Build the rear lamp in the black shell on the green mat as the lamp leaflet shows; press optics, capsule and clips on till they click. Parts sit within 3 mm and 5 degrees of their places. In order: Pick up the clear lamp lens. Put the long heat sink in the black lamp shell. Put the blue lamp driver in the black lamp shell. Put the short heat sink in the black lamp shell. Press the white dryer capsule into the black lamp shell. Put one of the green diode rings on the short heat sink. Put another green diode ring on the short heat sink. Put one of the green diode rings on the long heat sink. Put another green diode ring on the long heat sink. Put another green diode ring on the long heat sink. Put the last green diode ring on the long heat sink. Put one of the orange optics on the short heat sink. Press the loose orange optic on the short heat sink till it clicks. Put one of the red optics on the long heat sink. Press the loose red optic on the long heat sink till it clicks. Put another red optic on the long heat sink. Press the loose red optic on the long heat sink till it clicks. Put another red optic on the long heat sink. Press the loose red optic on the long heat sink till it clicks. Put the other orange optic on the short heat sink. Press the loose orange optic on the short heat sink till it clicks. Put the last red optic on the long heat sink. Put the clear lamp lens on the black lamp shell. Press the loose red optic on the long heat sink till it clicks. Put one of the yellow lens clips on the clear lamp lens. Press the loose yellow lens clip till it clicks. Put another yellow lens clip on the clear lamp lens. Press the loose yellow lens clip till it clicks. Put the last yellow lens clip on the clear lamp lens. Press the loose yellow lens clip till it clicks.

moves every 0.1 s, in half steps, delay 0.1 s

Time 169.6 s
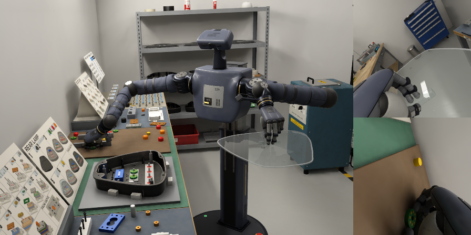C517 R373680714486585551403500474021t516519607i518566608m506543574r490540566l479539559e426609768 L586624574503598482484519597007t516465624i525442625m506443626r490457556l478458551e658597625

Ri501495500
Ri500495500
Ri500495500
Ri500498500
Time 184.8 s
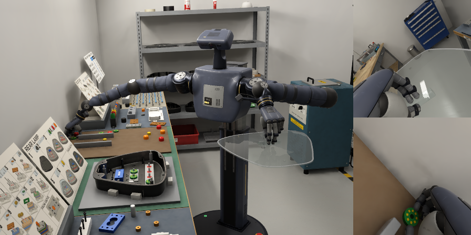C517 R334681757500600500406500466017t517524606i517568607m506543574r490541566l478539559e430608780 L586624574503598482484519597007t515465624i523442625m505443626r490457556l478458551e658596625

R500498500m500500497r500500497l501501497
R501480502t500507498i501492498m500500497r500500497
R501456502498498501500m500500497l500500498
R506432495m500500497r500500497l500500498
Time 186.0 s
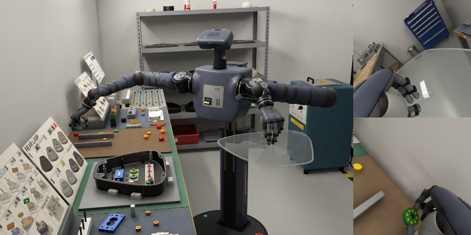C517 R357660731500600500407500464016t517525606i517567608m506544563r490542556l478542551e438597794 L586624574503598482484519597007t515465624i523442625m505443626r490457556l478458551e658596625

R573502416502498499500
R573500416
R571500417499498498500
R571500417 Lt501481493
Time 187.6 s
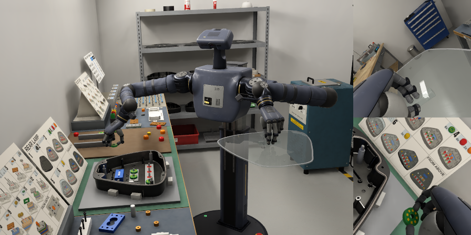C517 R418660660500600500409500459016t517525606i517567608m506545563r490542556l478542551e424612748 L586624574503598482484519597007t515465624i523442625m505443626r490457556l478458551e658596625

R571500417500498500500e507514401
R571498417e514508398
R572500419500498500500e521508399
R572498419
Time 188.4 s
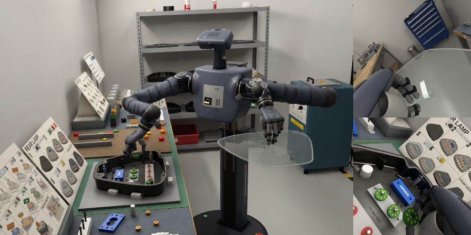C517 R449660624500600500409500458016t517525606i517567608m506545563r490542556l478542551e437616704 L586624574503598482484519597007t515465624i523442625m505443626r490457556l478458551e658596625

R557516437e547506435
R540526457
R522530476497498500500
R509520489
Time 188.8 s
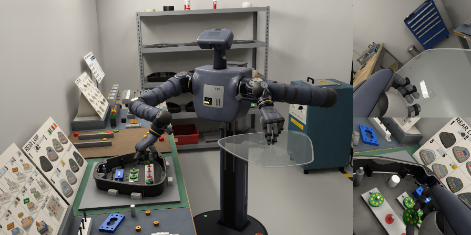C517 R461665611500600500410500457016t517525606i517567608m506545563r490542556l478542551e445618694 L586624574503598482484519597007t515465624i523442625m505443626r490457556l478458551e658596625

R502508499
hold
hold
R505510493
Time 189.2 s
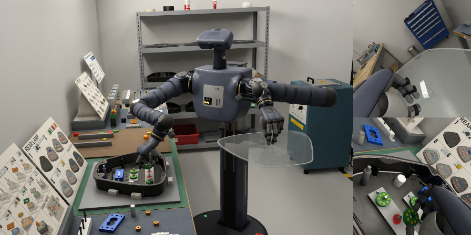C517 R461666611500600500410500457016t517525606i517567608m506545563r490542556l478542551e445619694 L586624574503598482484519597007t515465624i523442625m505443626r490457556l478458551e658596625

R508520485
R508522488
R503516497
R500512503
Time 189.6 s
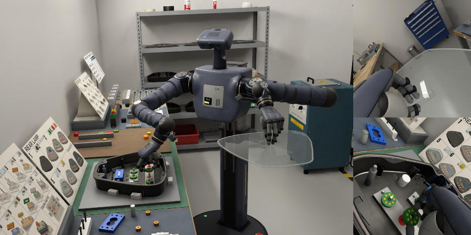C517 R462670609500600500410500457016t517525606i517567608m506545563r490542556l478542551e448621692 L586624574503598482484519597007t515465624i523442625m505443626r490457556l478458551e658596625

R500512503
R498516501
R500518500
R501518502
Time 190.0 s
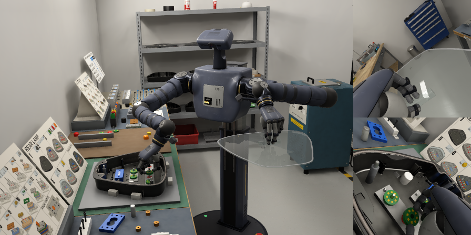C517 R462673609500600500410500457016t517525606i517567608m506545563r490542556l478542551e448623693 L586624574503598482484519597007t515465624i523442625m505443626r490457556l478458551e658596625

R501516502
R501510502
hold
R500500500
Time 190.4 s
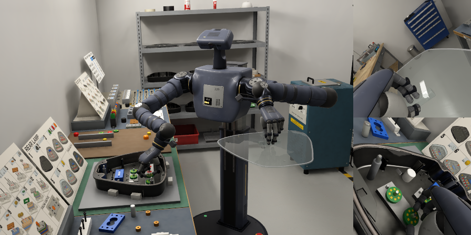C517 R462676609500600500410500457016t516525606i517567608m506545563r490542556l478542551e448624693 L586624574503598482484519597007t515465624i523442625m505443626r490457556l478458551e658596625

hold
Rt501505498i501493497
Rt500502499i500498499
Rt500499500i500501500
Rt500498500i500502500
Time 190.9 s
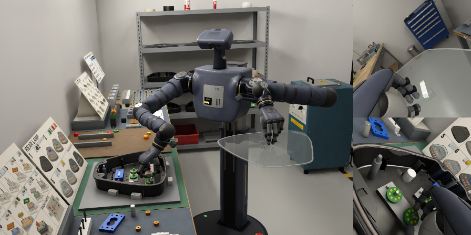C517 R462676609500600500410500457017t517525606i517569608m506545563r490542556l478542551e448624693 L586624574503598482484519597007t515465624i523442625m505443626r490457556l478458551e658596625

Rt500496500i500503500
Rt499495500i499504500
Rt499494500i499506500m500499505r500500503l500499502
Rm500498507r500499504l501498505
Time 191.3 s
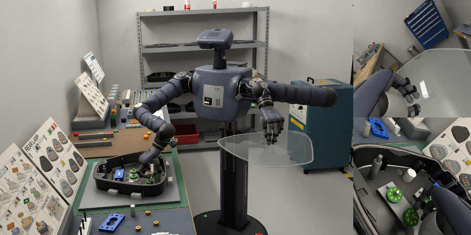C517 R462676609500600500410500457025t516519607i516573608m506544564r490542557l478541552e448624693 L586624574503598482484519597007t515465624i523442625m505443626r490457556l478458551e658596625

Rt500498500m500499508r500500505l500499504
Rm500500506r500500504
R500496503m500501504r500500503l500500502
R498476504
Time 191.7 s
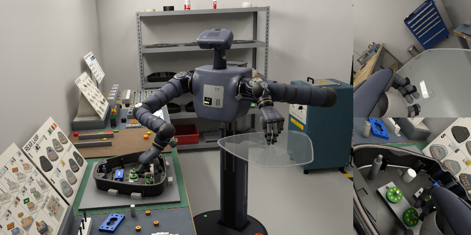C517 R462676609500600500410500457027t516517607i516576608m506543572r490542562l478540556e448624693 L586624574503598482484519597007t515465624i523442625m505443626r490457556l478458551e658596625

R495452510r500500502l501500502e486472502
R485436526m500500501
R474432546l501500501
R461448571r500499501l500500501
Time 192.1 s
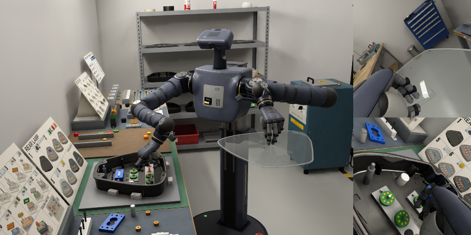C517 R459664614500600499410500457028t516517607i516576608m506544574r490542564l479540558e443618697 L586624574503598482484519597007t515465624i523442625m505443626r490457556l478458551e658596625

R453470589
R448488598r500499501l500499501e445492590
R448496598e451490596
R448500598
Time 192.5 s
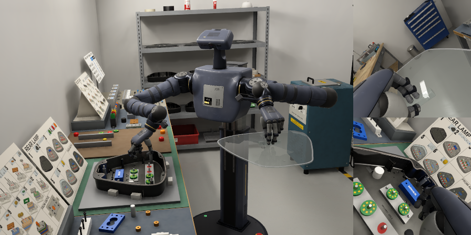C517 R448660634500600499410499457028t516517607i516576608m506543574r490541566l478539559e431616716 L586624574503598482484519597007t515465624i523442625m505443626r490457556l478458551e658596625

R448500598
R448500598
R448500598
R448500598e488476614
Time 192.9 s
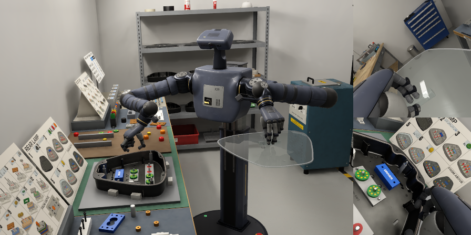C517 R437660655500600499410500457028t516517607i516576608m506543574r490540566l478539559e425615740 L586624574503598482484519597007t515465624i523442625m505443626r490457556l478458551e658596625

R448500598
R448500598
R448502598
R448504598
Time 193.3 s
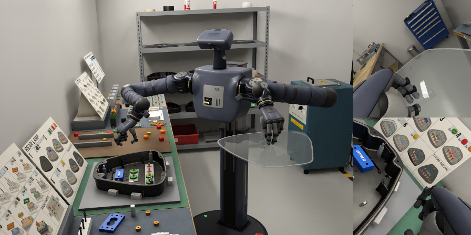C517 R425660676500600499410500457028t516517607i516576608m506543574r490540566l478539559e426609765 L586624574503598482484519597007t515465624i523442625m505443626r490457556l478458551e658596625

R448504598
R448502598
R448504598
R448504598
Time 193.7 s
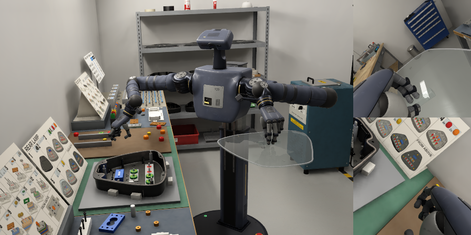C517 R414661697500600499410500457028t516517607i516576608m506543574r490540566l478539559e434600789 L586624574503598482484519597007t515465624i523442625m505443626r490457556l478458551e658596625

R448506598
R448504598
R448504598e555464558
R448504598e553470549
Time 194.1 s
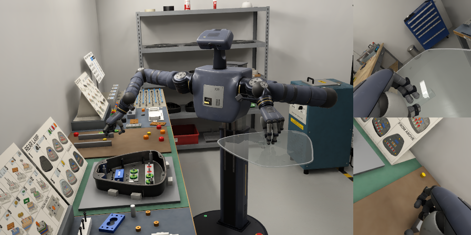C517 R404662715500600500410500457028t516517607i516576608m506543574r490540566l478539559e446591804 L586624574503598482484519597007t515465624i523442625m505443626r490457556l478458551e658596625

R446504597
R448506598
R448504598
R448504598
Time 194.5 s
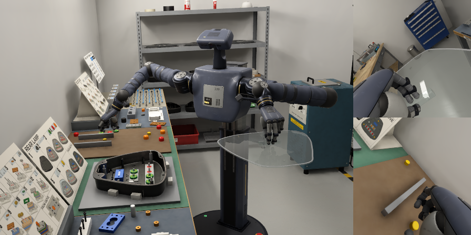C517 R392663736500600500410500457028t516517607i516576608m506543574r490540566l478539559e456584811 L586624574503598482484519597007t515465624i523442625m505443626r490457556l478458551e658596625

R448504598e520486511
R448506598
R448506596
R451504590
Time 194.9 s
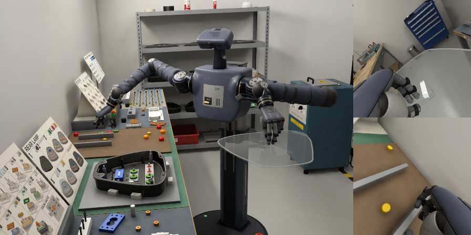C517 R381664757500600499410500457028t516517607i516576608m506543574r490540566l478539559e459581813 L586624574503598482484519597007t515465624i523442625m505443626r490457556l478458551e658596625

R458504579
R467502563
R477502547
R488502526
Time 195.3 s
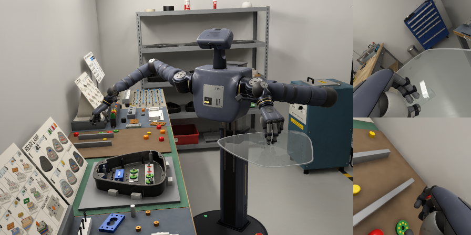C517 R372665774500600499410500457028t516517607i516576608m506543574r490540566l478539559e460584814 L586624574503598482484519597007t515465624i523442625m505443626r490457556l478458551e658596625

hold
R500500500
hold
R500504500
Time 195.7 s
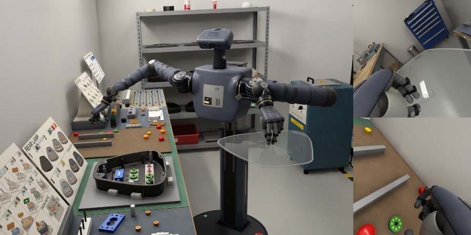C517 R371665775500600499410500457028t516517607i516576608m506543574r490540566l478539559e460584814 L586624574503598482484519597007t515465624i523442625m505443626r490457556l478458551e658596625

R504522499
R507544496502502499500 Lm500511494
R505556496
R502560499
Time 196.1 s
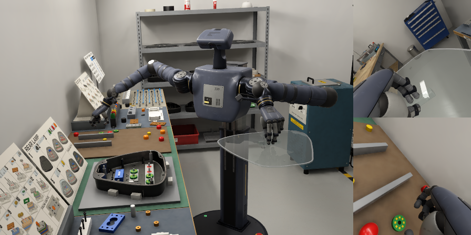C517 R372671774501600500409501458028t516517607i516576608m506543574r490540566l478539559e457585813 L586624574503598482484519597007t515465624i523443625m506443625r490457556l478458551e658596625

R500552500
R500538500
R500520503
R501506502
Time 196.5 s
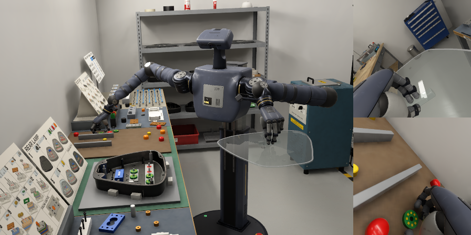C517 R372681774501600500409501458027t516517607i516576608m506543574r490540566l478539559e454588811 L586624574503598482484519597007t515465624i523443625m506443625r490457556l478458551e658596625

hold
hold
Rt501504500i501496500
Rt501505500i501495500
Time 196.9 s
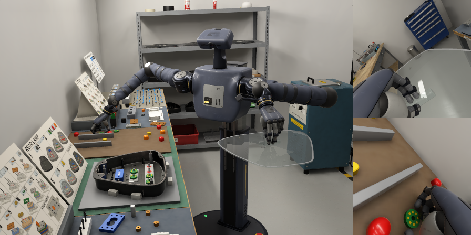C517 R372681774500600500409500458028t516517607i516576608m506543574r490540566l478539559e454588811 L586624574503598482484519597007t515465624i523443625m506443625r490457556l478458551e658596625

hold
Rt500503500i500495500
Ri500495500
Rt500501500i500495500
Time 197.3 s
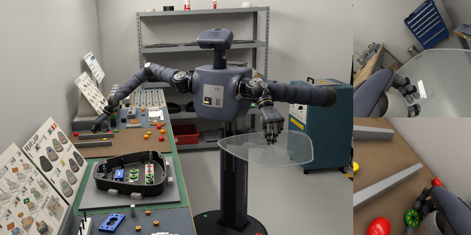C517 R373681774501600500409501458019t517523607i517570607m506543574r490540566l478539559e454588811 L586624574503598482484519597007t515465624i523443625m506443625r490457556l478458551e658596625

Rt500496500i501495501
Rt500499500i500499500
Rt500503499i500498499m500500499l501500499
Rt501508498i501495497m500500497r500500497l501500497
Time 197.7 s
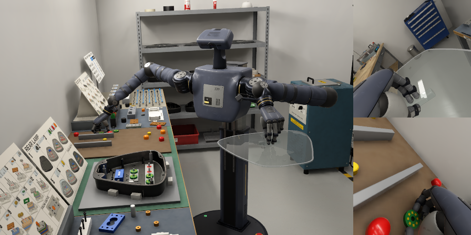C517 R373681774501600500409501458019t516521607i517567608m506543574r490540566l478539559e454588811 L586624574503598482484519597007t515465624i523443625m506443625r490457556l478458551e658596625

R498496501t501509497i501493497
R498478501m500500497r500500497l501501497
R500456500t500507498i501492497m500500497r500500497l501501497e519492513
R505436493m500500497
